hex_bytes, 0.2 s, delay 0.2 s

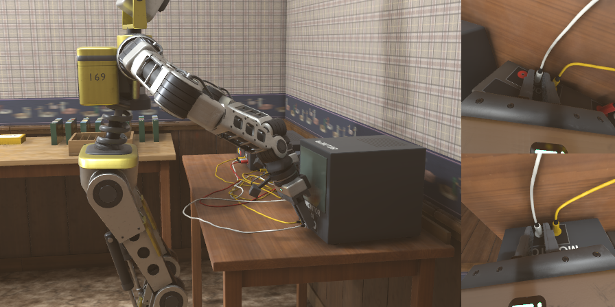R 190 450 1345, 44 90 1, -24 10 97, 20. L 200 452 1595, 35 90 -24, -13 31 94, 16. Base. Camera 489, 0 20 98, 100 1 0

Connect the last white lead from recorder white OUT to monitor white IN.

80083369E7EE81A828ADD8328A06117B37E17CAADC800800800
